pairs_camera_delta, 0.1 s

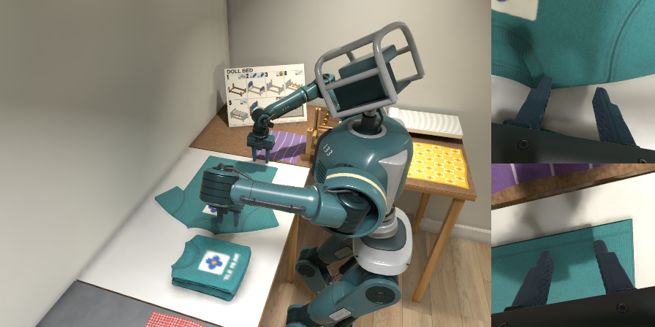R 67 -19 1565, 3 80 59, 95 16 -27, 46. L -60 204 1261, 2 81 59, 95 16 -26, 46. Base. Camera 1732, -3 -81 -59

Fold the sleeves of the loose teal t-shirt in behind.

R: position x=+0 y=+10 z=+9 rotation rx=-0.3 ry=-0.2 rz=+0.3 | L: position x=-1 y=+10 z=+9 rotation rx=+0.0 ry=+0.0 rz=-0.4 | base forward=+0 left=+0 turn_left=+0.0
